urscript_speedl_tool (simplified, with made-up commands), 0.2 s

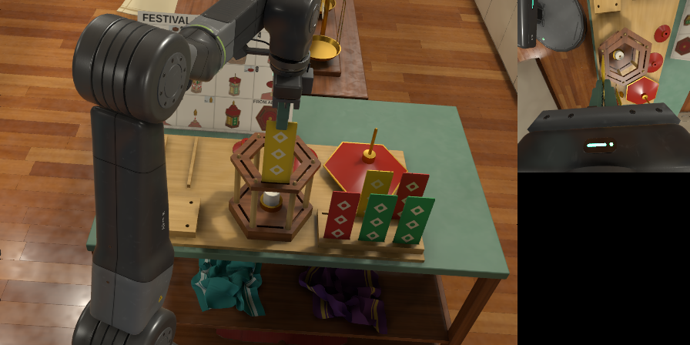R 83 689 824, 0 100 0, 4 0 100, 3. Base. Camera 1039, 4 71 71, 100 -6 0

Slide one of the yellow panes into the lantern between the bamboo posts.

speedl(in_tool([0.001, 0.000, 0.041, 0.00, 0.00, 0.00]), a=5)
rq_move(255)
set_base([0.000, 0.000, 0.00])
